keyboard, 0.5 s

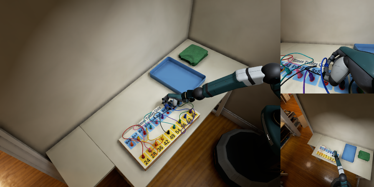R 84 999 645, -56 73 -39, -59 -3 80, 2, tips 18 35 107, 19 58 108, 6 46 63. Base. Camera 1098, -6 79 61, 100 8 0

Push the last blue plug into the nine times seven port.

> d7 f21 s8 x2
